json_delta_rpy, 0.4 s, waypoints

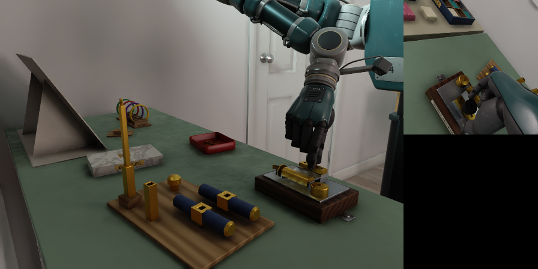R 400 7 916, 0 -1 -100, 92 40 0, 23, tips 14 20 124, 15 73 125, 7 43 74, -10 40 66, -21 39 60. Base. Camera 905 354 1143, -55 -79 -29, -82 58 -2

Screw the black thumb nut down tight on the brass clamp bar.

{"arm": {"position": {"x": 1.7, "y": -0.1, "z": 1.4}, "rotation": {"roll": 0.3, "pitch": -0.4, "yaw": 34.4}, "grip": 0.17, "thumb": {"thumb_x": 1.0, "thumb_y": 6.0, "thumb_z": 0.0}, "index": {"index_x": 0.0, "index_y": -5.6, "index_z": 0.0}, "middle": {"middle_x": 0.0, "middle_y": 0.4, "middle_z": -0.6}, "ring": {"ring_x": 0.0, "ring_y": 0.1, "ring_z": 0.2}, "little": {"little_x": -0.1, "little_y": 0.8, "little_z": -0.5}}, "base": {"forward": -0.1, "left": 0.0, "turn_left": 0.0}}
